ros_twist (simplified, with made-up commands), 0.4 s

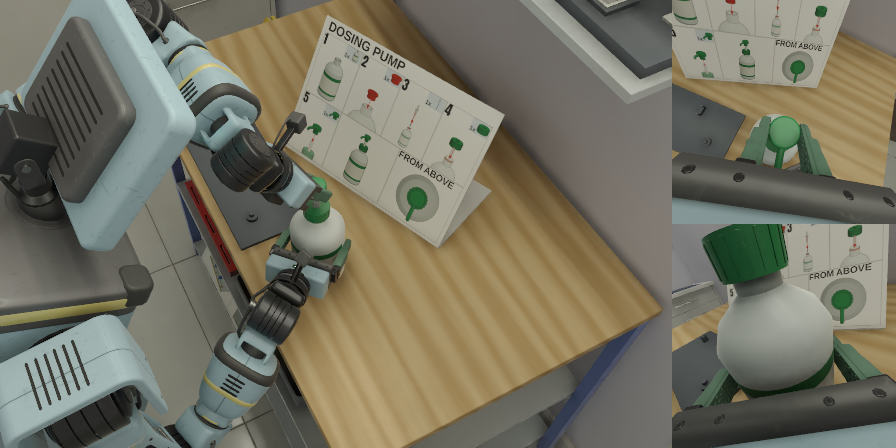R 523 -45 91, 74 64 -21, 65 -76 0, 99. L 519 -48 249, 61 10 -79, 18 -98 2, 33. Camera 185 -723 1210, 28 50 -82, 88 -48 0

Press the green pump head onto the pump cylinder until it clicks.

right_twist: {linear: {x: 0.000, y: 0.000, z: 0.000}, angular: {x: 0.00, y: 0.00, z: 0.00}}
right_gripper: {position: 0.096}
left_twist: {linear: {x: 0.001, y: -0.001, z: 0.024}, angular: {x: 0.00, y: 0.00, z: 0.00}}
left_gripper: {position: 0.000}
